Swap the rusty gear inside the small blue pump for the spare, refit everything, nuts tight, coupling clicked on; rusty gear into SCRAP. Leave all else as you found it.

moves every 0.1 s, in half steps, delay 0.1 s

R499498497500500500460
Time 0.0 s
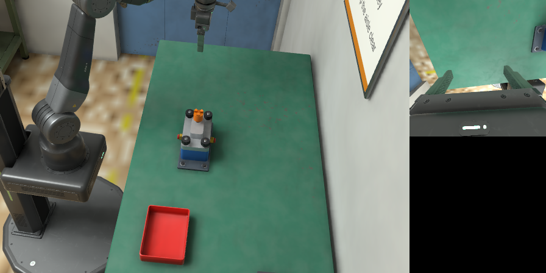C548 R514747584500600500486500401110e434679540

R498498486499506497460
R499496466499516493460
R501490434498532486500
R503486402494548479460
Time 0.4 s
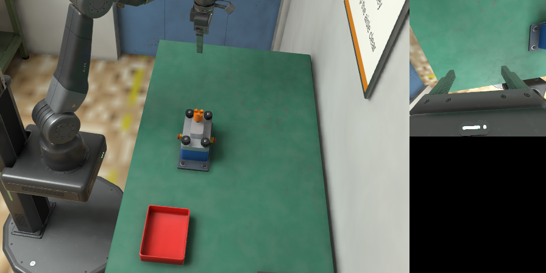C548 R515747580503600499477500403089e432678538

R501484383491558478478
R502484377488560479500
R501484374485560480500
R500484373483560481500
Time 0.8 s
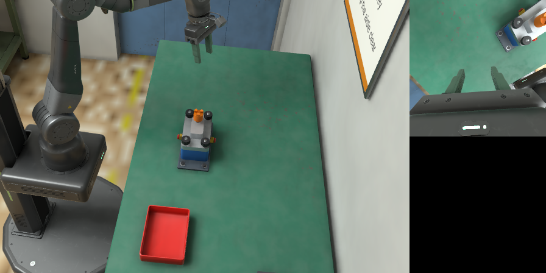C548 R515744554516598488439500421056e423673527

R498482372480562481500
R498482372477562484500
R497484378477558489500
R496486389478552491500
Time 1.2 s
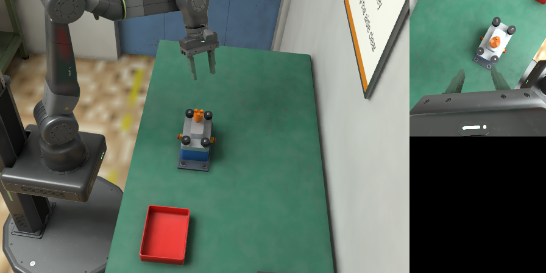C548 R515740527517592465410500456056e418671521

R496488413483542494500
R496492445488528497500
R497494470492514498500
hold
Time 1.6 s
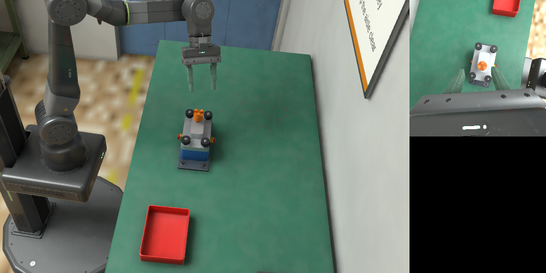C548 R514738511510587452402501482056e420671519

hold
hold
R498496499
R498488499e502488501
R498476499e504476502
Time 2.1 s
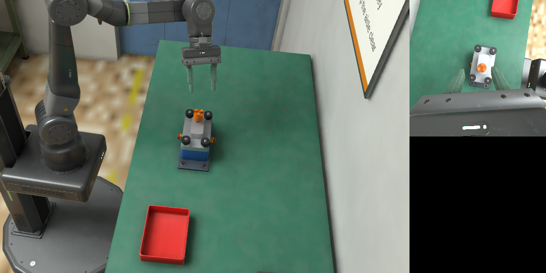C548 R514738510509587451402501482056e420671519

R498464499e504464502
R498456499e502460501
R498448499e500458500
R498448499e500460500
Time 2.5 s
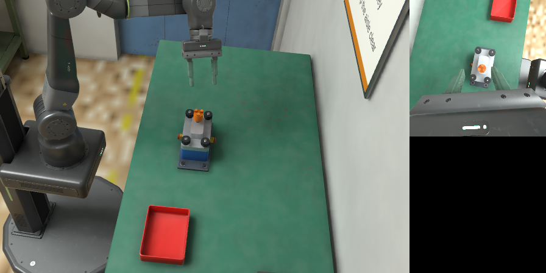C548 R514730510509587451402501482056e420664519

R498458499e502460501
R498460499e502460501
R498460499e502460501
R498458499e502460501
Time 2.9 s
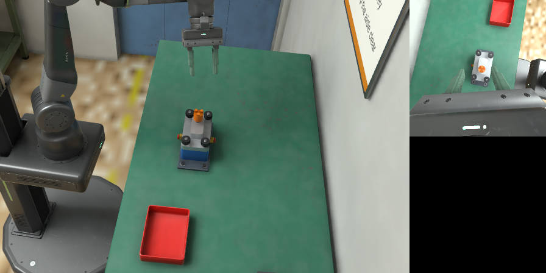C548 R514720510509587451402501482056e420655519

R498460499e504460502
R498460499e504460502
R498460499e502460501
R498458499e502460501
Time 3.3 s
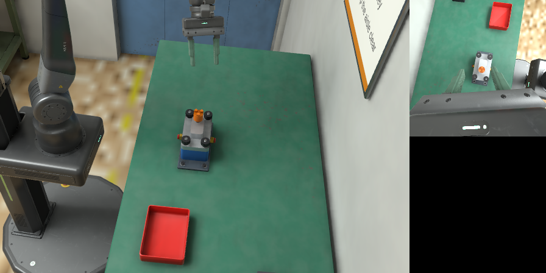C548 R514711510509587451402500482056e420647519

R498458499e502460501
R498460499e502460501
R499462497e502460501
R499460497e502460501
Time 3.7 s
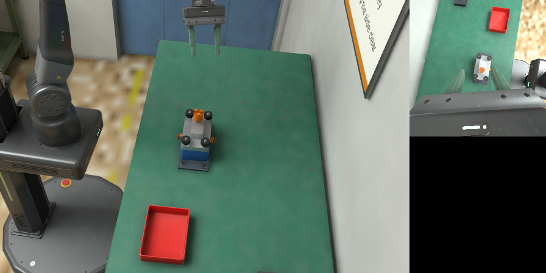C548 R514703510509587451402501482056e420638519

R498458499e502460501
R498462499e502460501
R498470499e504460502
R498480499e504472502
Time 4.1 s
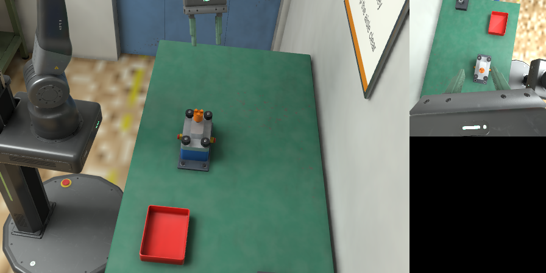C548 R514694510509587451402501482056e420629519

hold
hold
hold
hold
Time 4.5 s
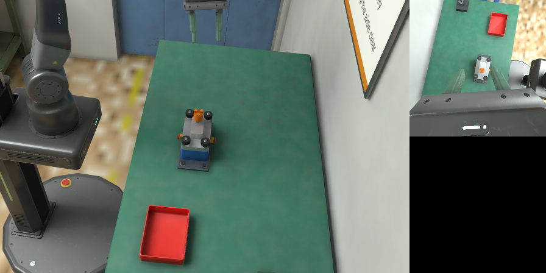C548 R514692510509587451402500482056e421625519

B500499500
B500493500
B501481500
B502468500
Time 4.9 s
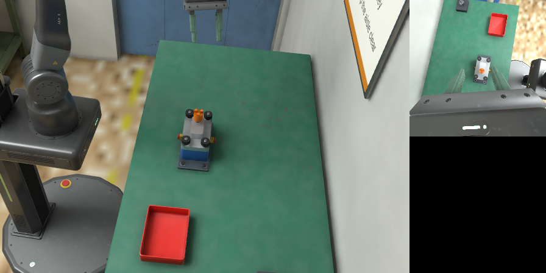C548 R514692509509586451402500482056e420625518

B503456500
B503448500
B504442500
B504438500
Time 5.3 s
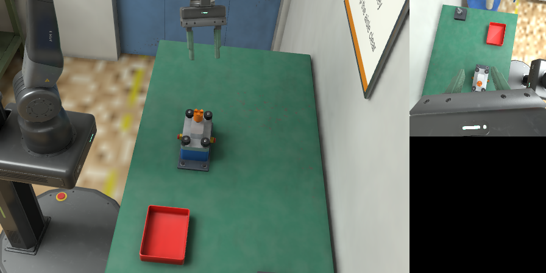C548 R512692488509587451402501482056e419625501

B504437500
B504438500
B504443500
B503450500
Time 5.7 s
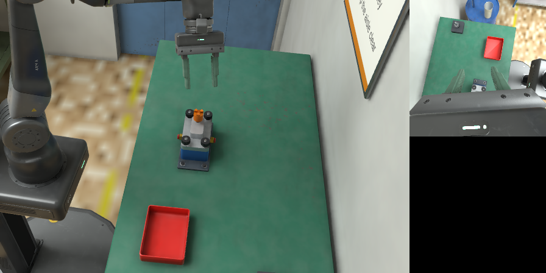C548 R510692461509587451402501482056e417625473

B502459500
B502470500
B501482500
hold
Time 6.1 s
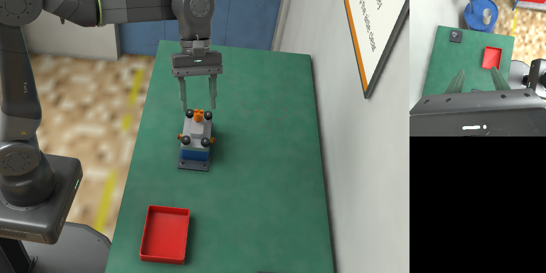C548 R509692444509587451402501482056e415625455

hold
hold
hold
hold
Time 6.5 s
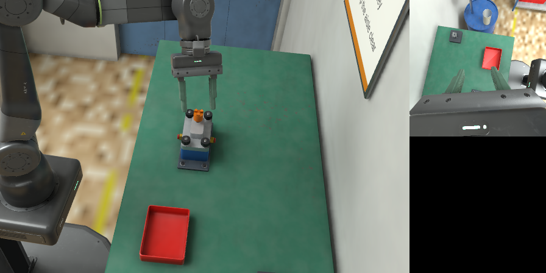C548 R509692445509587451402501482056e415625453

R498512513504502500496
R499528530508502502500
R500550555513504502500
R502566574519506502500
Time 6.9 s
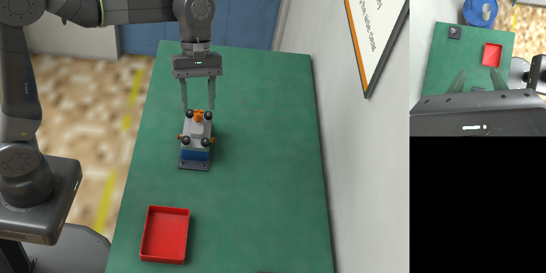C548 R509696449508589454401501484052e416626454

R503576586521506503500
R502576588522506504500
R502576588522508504500
R503576586523508502500
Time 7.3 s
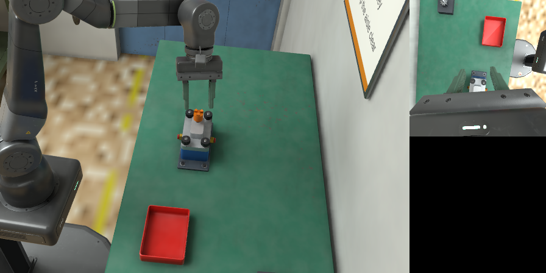C548 R510713468504595468401500489052e423628460

R502576588523506502500
R500576587524506501500
R502574588522508500500
R504572584521508502500
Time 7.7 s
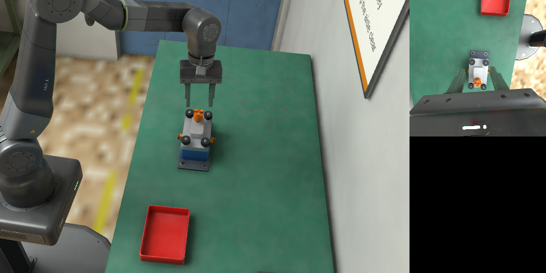C548 R511730487501599484400500494052e431632467

R503566577521506502500
R502558565520504501500
R500540547513502500500
R499522529507502499500
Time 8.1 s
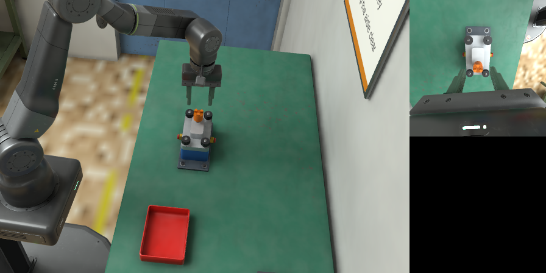C548 R512744503499600497400499499052e438637474

R499508511505502498500
hold
hold
hold
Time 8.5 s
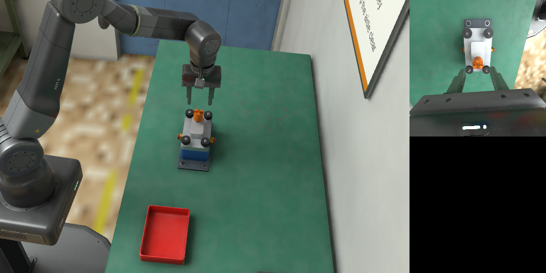C548 R512746506500600500400500500052e439638476

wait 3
R496496498
hold
R497496496
R497498496
hold
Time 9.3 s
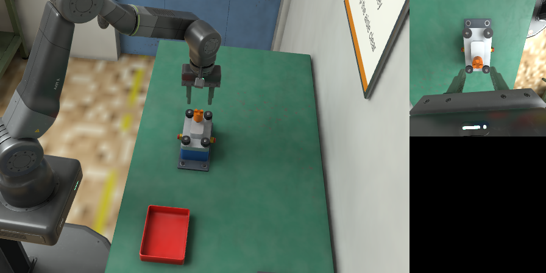C548 R512746506500600500400500500052e439638476

R498502499500500500492
R498518499
R498540499
R498562499
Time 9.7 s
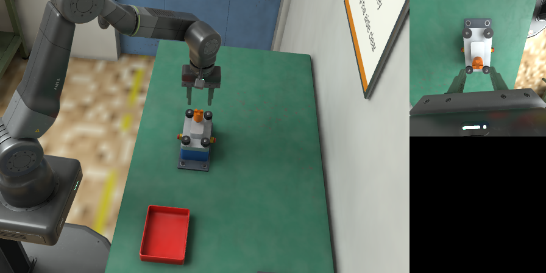C548 R512747506500600500400500500044e439638476

R498572499
R498556499
R496534498
R496514498
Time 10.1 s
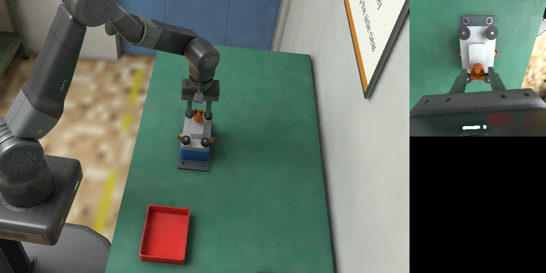C548 R512761506500600500400500500044e445643480

hold
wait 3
R497498496500500500460
R497498496500500500460
R498498499500500500460
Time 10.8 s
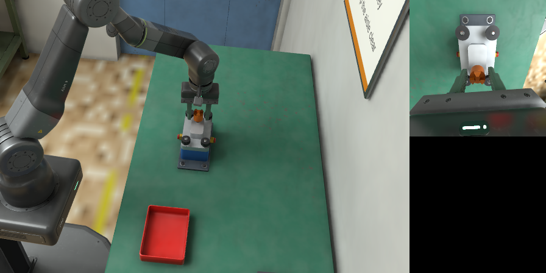C548 R512763506500600500400500500044e446644481

R498498499
R498498499500500500464
hold
R497494496
R497488496
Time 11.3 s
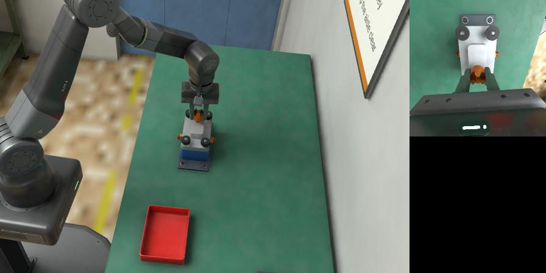C548 R512763506500600500400500500029e446644481

R498480499
R498472499
R498464499
R496462498
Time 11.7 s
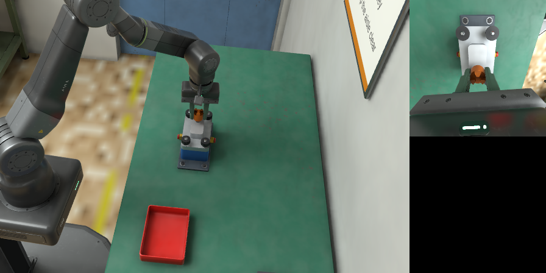C548 R512762506499600500400499500029e445643480

R497464496
R499448497
R507448490500502500500
R517468479500506500500
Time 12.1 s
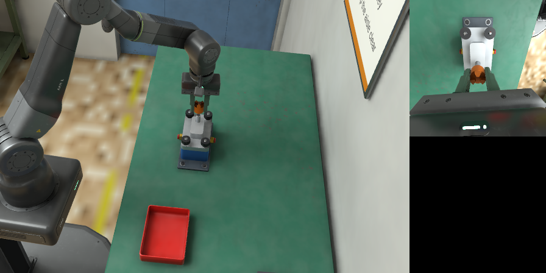C548 R512752506500600500400500500029e441640477

R536504462500512500500
R556536445500516500500
R569558431500520500500
R573564427500522500500
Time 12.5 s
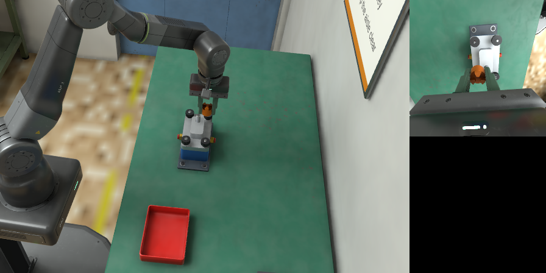C548 R520752498500600500400500508029e446642475

R573566427499522497500
R573568427499522497500
R573570429501522498500
R570570429500522500500
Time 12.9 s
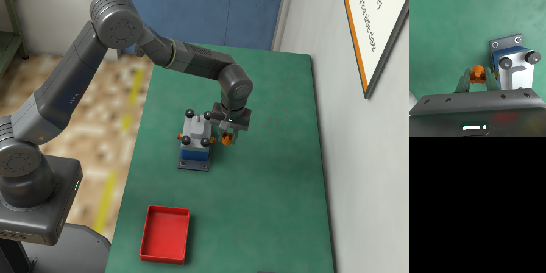C548 R536767483500600500403500524029e462653471

R562564437498518499500
R550554448499516497500
R533548465501512498500
R516548481
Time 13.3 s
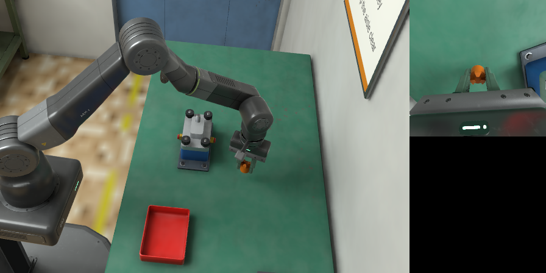C548 R550781469499600500408500538029e476666466

R505542494
R500528500
R498514499
hold
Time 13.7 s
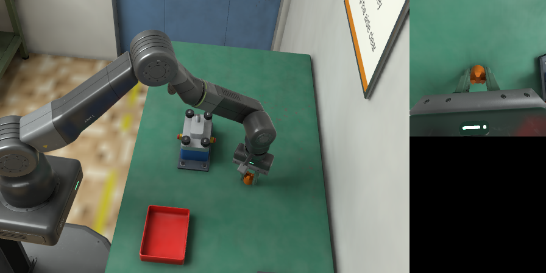C548 R553790467500600500408500540029e481672466

hold
R498500499500500500510
R498500499500500500507
hold
